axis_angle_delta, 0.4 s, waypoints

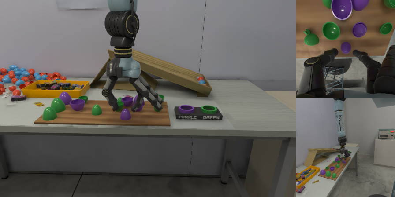R 553 -166 58, 0 0 -100, 0 -100 0, 44, tips 0 -35 176, 30 125 157, 0 32 179, -30 125 157. Camera -148 -324 355, 93 10 -35, 11 -99 1

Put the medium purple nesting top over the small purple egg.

position: 0.0 0.0 -2.2; rotation: -0.36 -0.92 -0.16 0.3; gripper: 2.4; thumb: 0.0 1.2 0.0; index: 0.0 0.0 0.0; middle: 0.0 -0.9 0.0; ring: 0.0 0.0 0.0
